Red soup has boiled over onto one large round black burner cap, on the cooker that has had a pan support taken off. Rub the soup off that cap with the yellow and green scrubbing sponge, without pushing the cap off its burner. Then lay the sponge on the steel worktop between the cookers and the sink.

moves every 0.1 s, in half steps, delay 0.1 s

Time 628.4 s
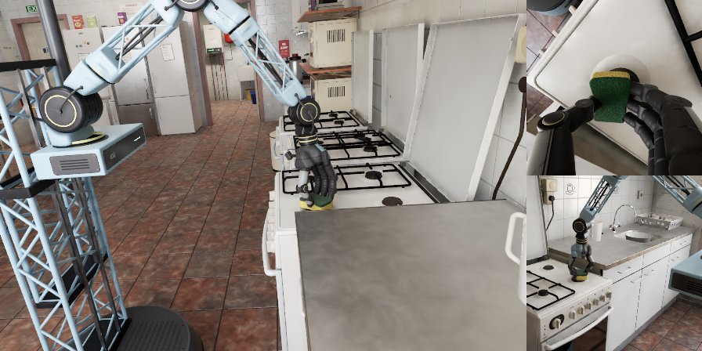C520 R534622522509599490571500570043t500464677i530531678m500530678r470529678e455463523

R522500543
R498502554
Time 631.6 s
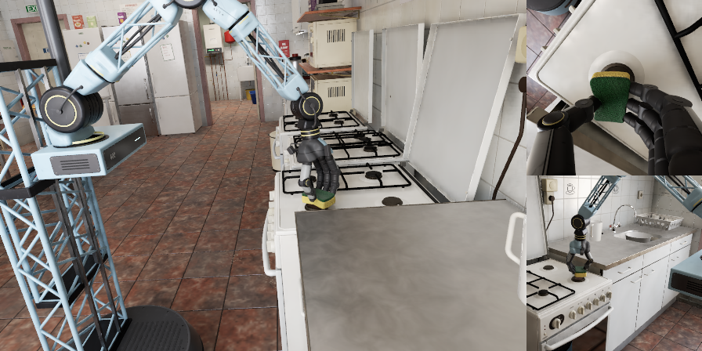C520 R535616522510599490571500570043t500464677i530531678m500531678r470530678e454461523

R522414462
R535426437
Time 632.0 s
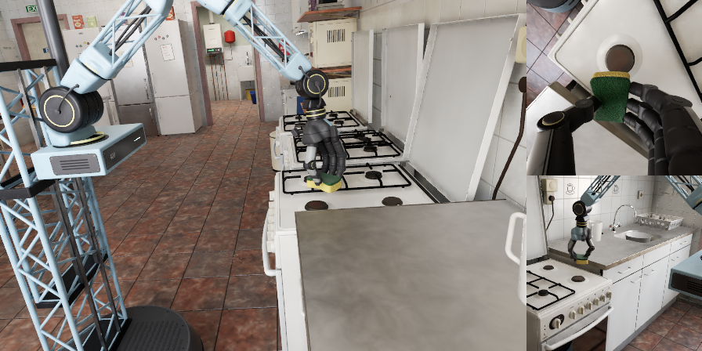C520 R540600513510599490571500570043t500464677i530531678m500531678r470530678e448454517

R558494399
R558498399
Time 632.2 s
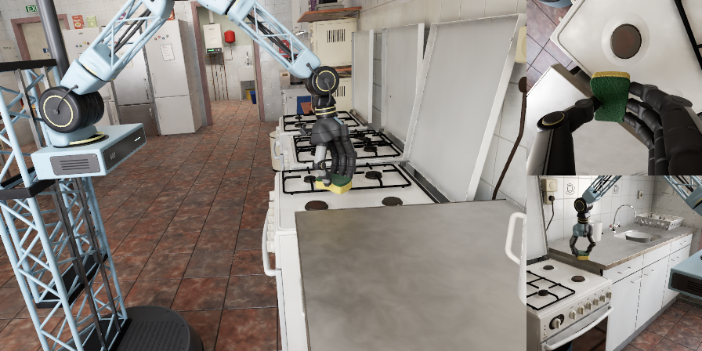C520 R546599503509599490571500570043t500464677i530531678m500531678r470530678e449456512

R557500398
R557500398
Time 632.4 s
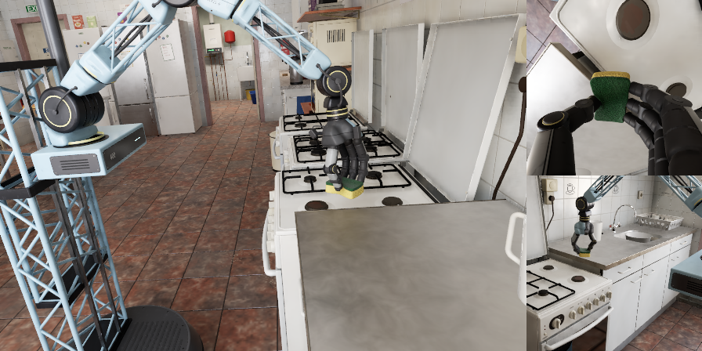C520 R552599493509599490571500570043t500464677i530531678m500531678r470530678e452461506

R556502400
R556502400
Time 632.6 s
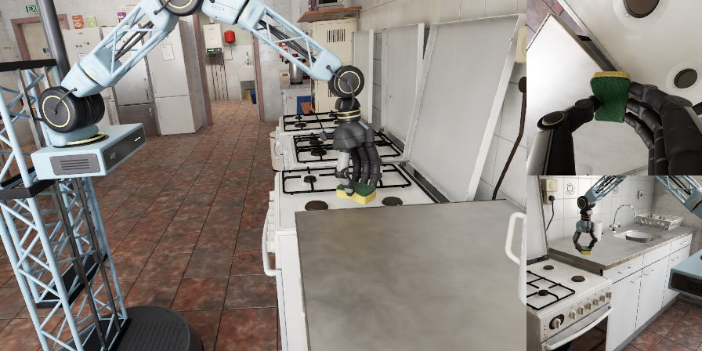C520 R558599482509599490571500570043t500464677i530531678m500531678r470530678e454466500

R557502398499500497500
R557506403
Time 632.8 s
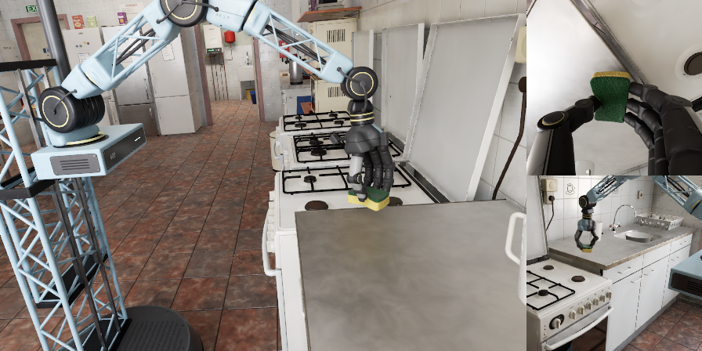C520 R564599472509599490571500570043t500464677i530531678m500531678r470530678e457472495

R550516413
R539528432
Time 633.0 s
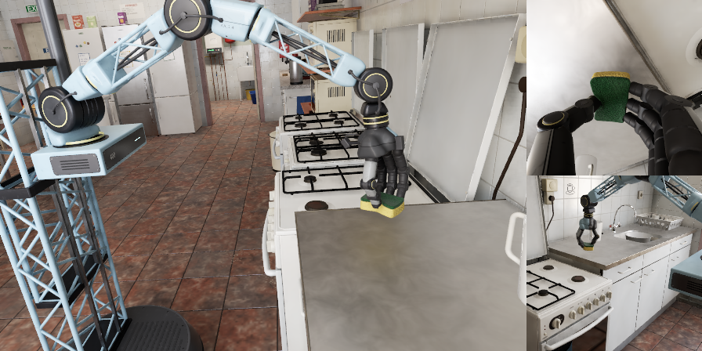C520 R570600462509599491571500570043t500464677i530531678m500531678r470530678e459480490

R528540453
R516540474
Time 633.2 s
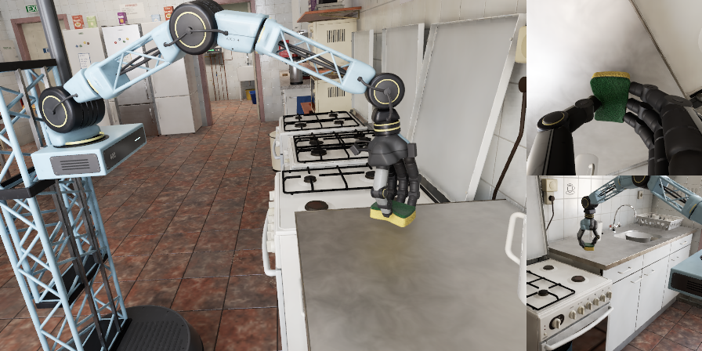C520 R573603455509599491571500570043t500464677i530531678m500531678r470530678e462488486

R507532490
R501518498
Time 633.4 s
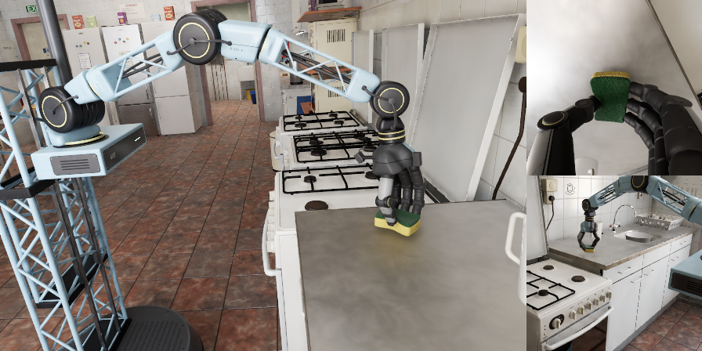C520 R575607453509599491571500570043t500464677i530531678m500531678r470530678e464494485

hold
hold
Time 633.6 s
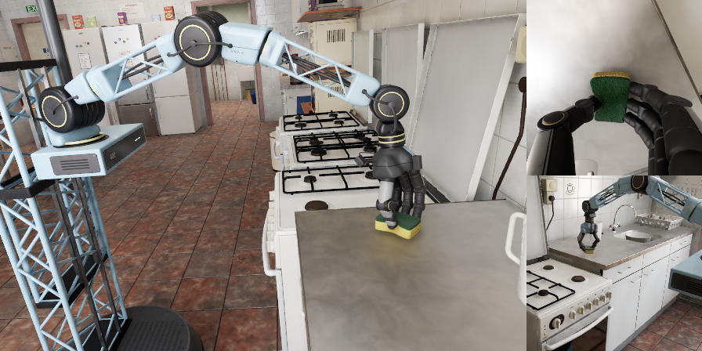C520 R575609453510599490571500570043t500464677i530531678m500531678r470530678e464495485

hold
Rt500503499i500499500m500499500r500500499
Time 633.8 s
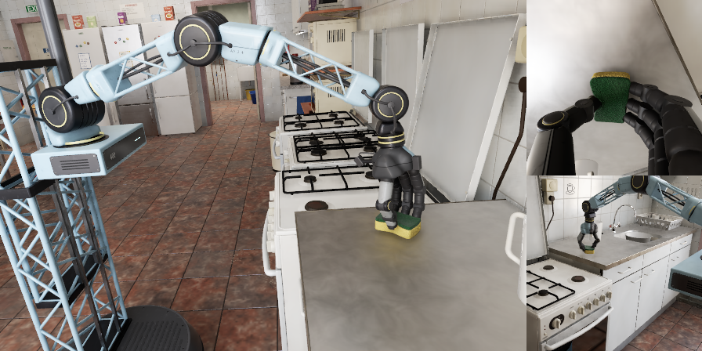C520 R575609453510599490571500570043t500464677i530531678m500531678r470530678e464495485

Rt500495500i500508500m500508500r500509500
Rt500485500i500518500m500518500r500519500
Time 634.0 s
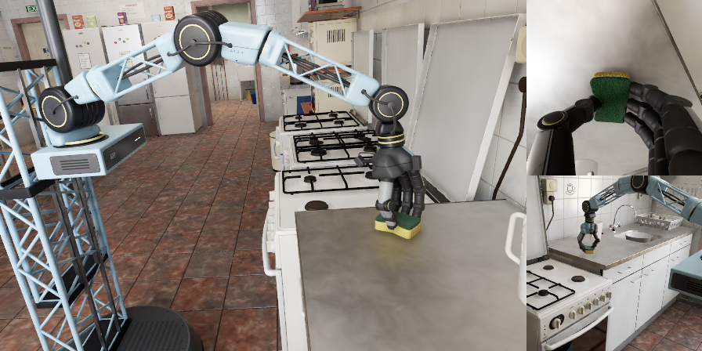C520 R575609453510599490571500570044t500464677i530532678m500531678r470531678e464495485

Rt500482500i500520500m500520500r500521500
Rt500484499i500515500m500516500
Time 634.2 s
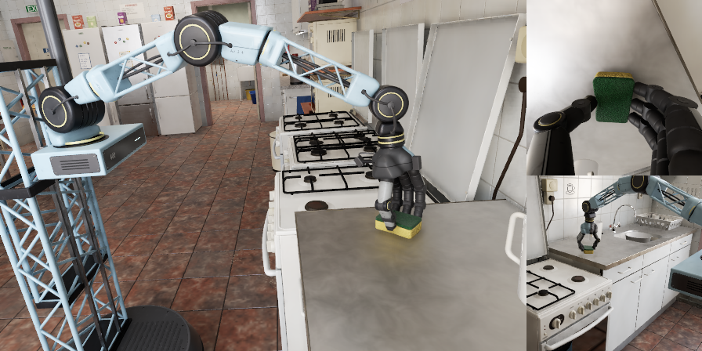C520 R575609453510599490571500570063t500456677i530542679m500542678r470542679e464495485

Rt500491499i500508499m500508499
Ri500503499
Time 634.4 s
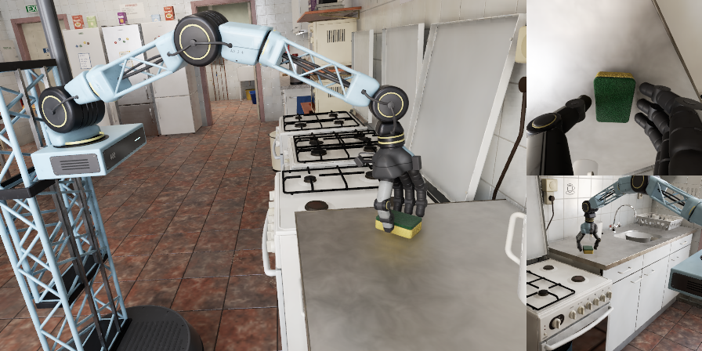C520 R575609453510599490571500570082t500446676i530552679m500552678r470552678e464495485

Rt500499500
R500492500
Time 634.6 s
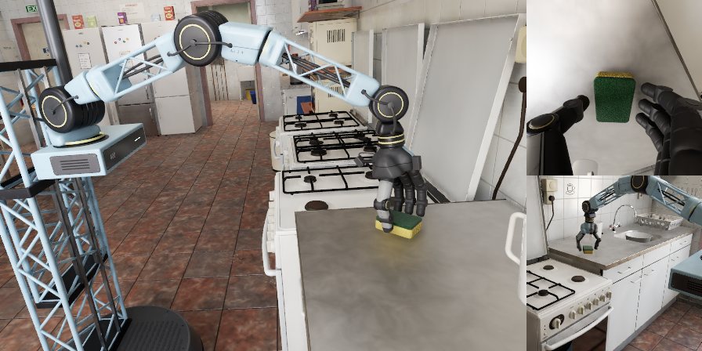C520 R575609453510599490571500570086t500444676i530553678m500553678r470553678e464495485

R500478500
R500458500
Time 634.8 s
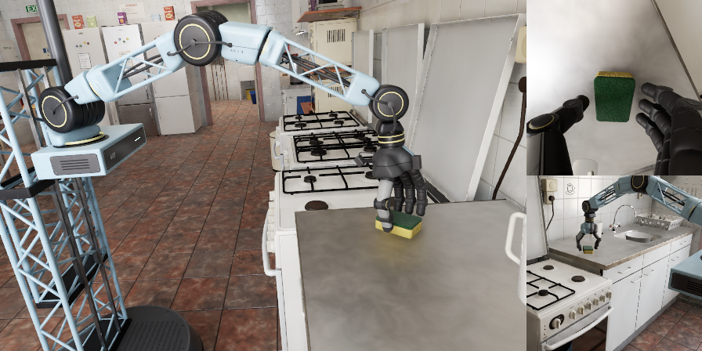C520 R575608453510599490571500570086t500444676i530553678m500553678r470553678e464495485

R497442501
R494432504
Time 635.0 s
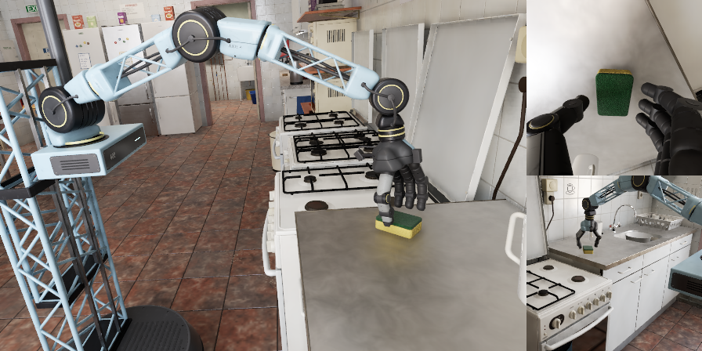C520 R575603453510599490571500570086t500444676i530553678m500553678r470553678e463493485

R489424506
R482422510
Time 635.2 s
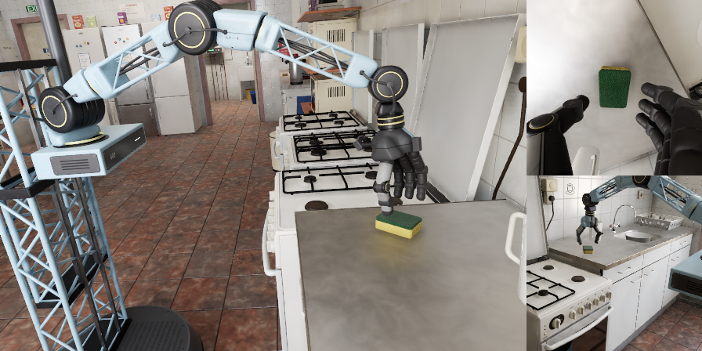C520 R574596454510599490571500570086t500444676i530553678m500553678r470553678e462488486

R478426510
R475440511
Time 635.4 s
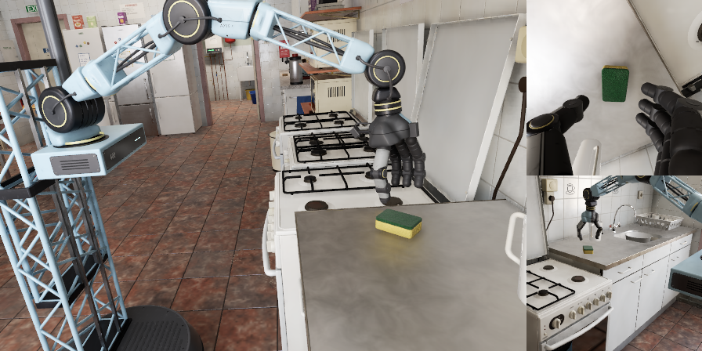C520 R572588455510599490571500570086t500444676i530553678m500553678r470553678e459482486

R481452509
R486468507
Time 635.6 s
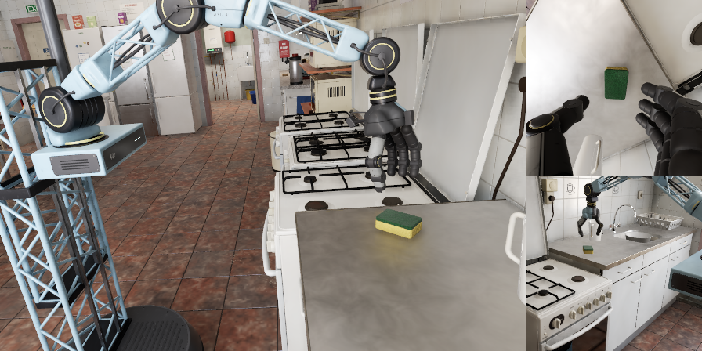C520 R570582456510599490571500570086t500444676i530553678m500553678r470553678e456476487

hold
hold
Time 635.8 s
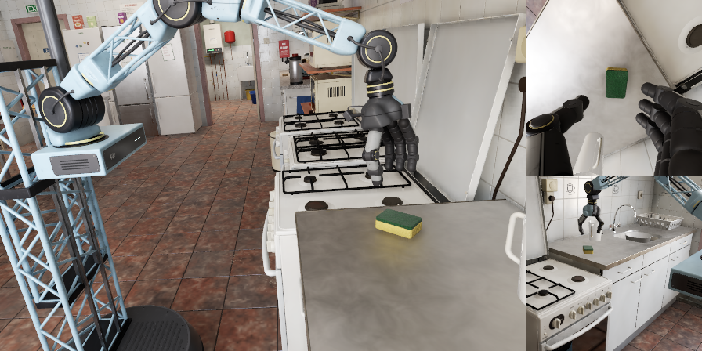C520 R569579456510599490571500570086t500444676i530553678m500553678r470553678e455473488

hold
hold
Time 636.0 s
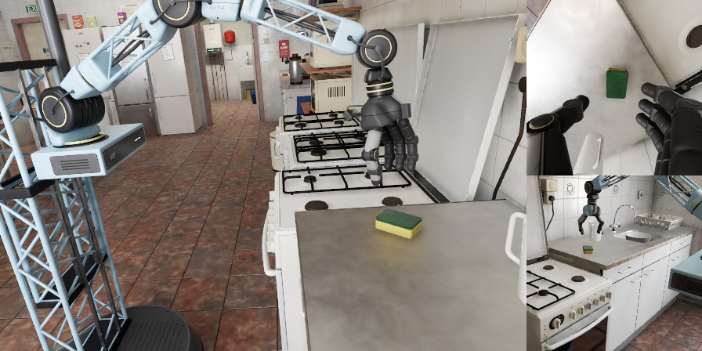C520 R569579456510599490571500570086t500444676i530553678m500553678r470553678e455473488

R500498500
hold
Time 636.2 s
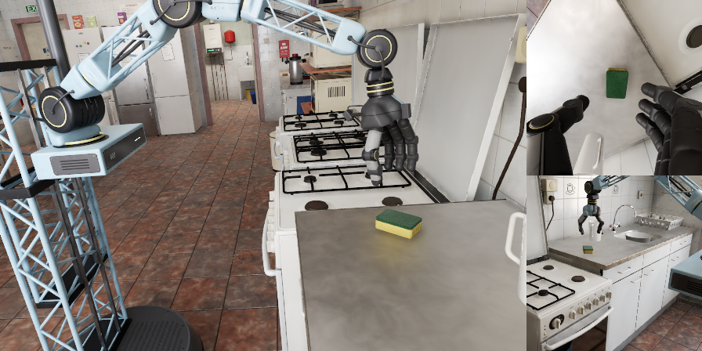C520 R569579456510599490571500570086t500444676i530553678m500553678r470553678e455473488

hold
hold
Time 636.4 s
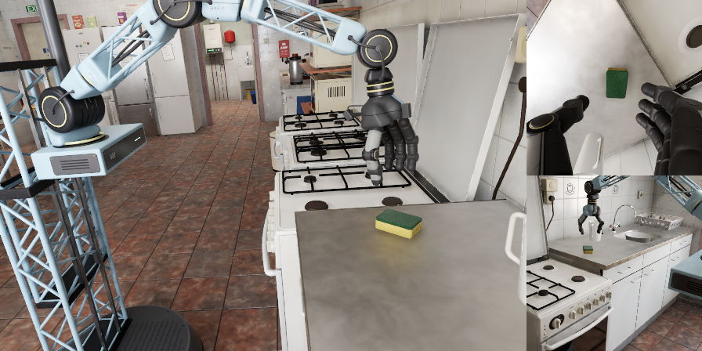C520 R569579456510599490571500570086t500444676i530553678m500553678r470553678e455473488

hold
hold
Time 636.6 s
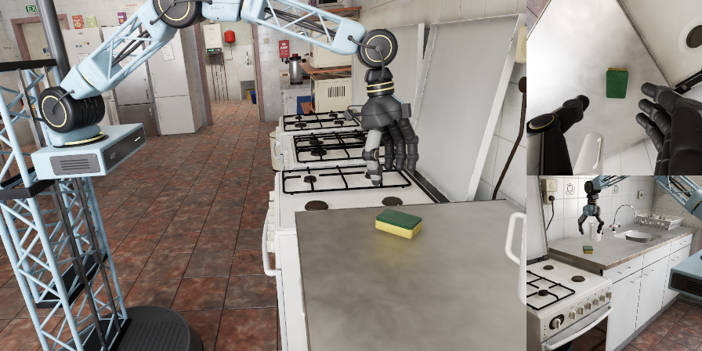C520 R569579456510599490571500570086t500444676i530553678m500553678r470553678e455473488

hold
hold
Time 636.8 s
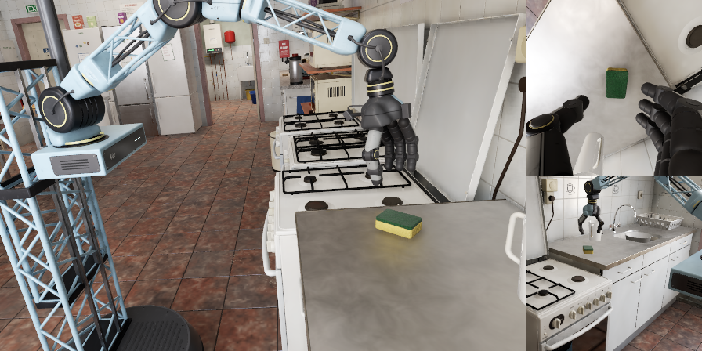C520 R569579456510599490571500570086t500444676i530553678m500553678r470553678e455473488

hold
hold
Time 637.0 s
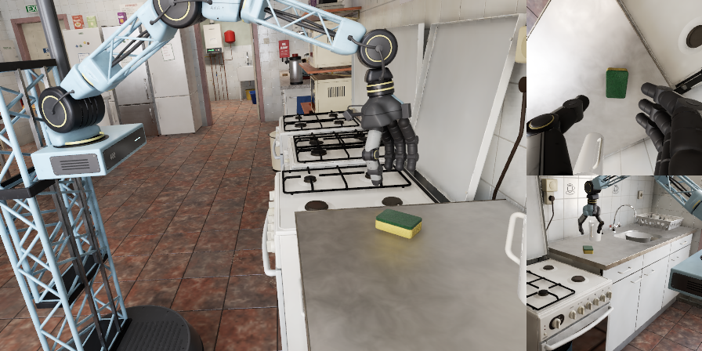C520 R569579456510599490571500570086t500444676i530553678m500553678r470553678e455473488

hold
hold
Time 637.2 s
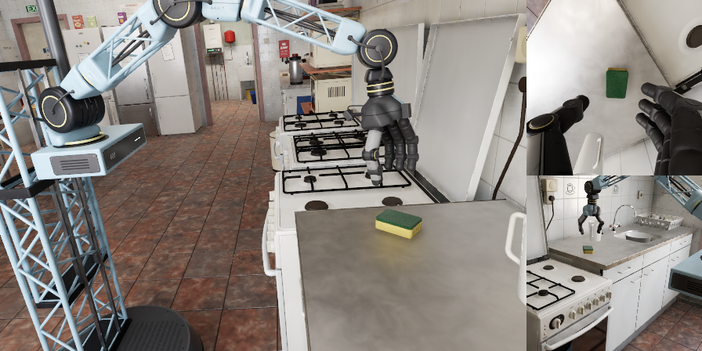C520 R569579456510599490571500570086t500444676i530553678m500553678r470553678e455473488

done
